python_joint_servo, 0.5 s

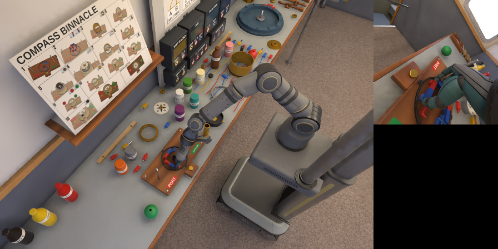R joints -12 45 31 94 21 23 -81, 425 362 42, 10 0 -99, -2 100 0, 30, tips 13 10 104, 13 67 105, 5 38 53. Torso joints 527. Base. Camera 165 735 1069, 28 -45 -85, -83 -55 1
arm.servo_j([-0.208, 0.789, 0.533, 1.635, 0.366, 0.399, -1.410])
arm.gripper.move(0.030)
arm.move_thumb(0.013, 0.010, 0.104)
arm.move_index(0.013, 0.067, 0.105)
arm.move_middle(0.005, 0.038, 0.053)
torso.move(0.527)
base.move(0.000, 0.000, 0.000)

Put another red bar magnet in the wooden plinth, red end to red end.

arm.servo_j([-0.219, 0.853, 0.503, 1.520, 0.389, 0.552, -1.381])
arm.gripper.move(0.015)
arm.move_thumb(0.015, 0.028, 0.101)
arm.move_index(0.015, 0.051, 0.102)
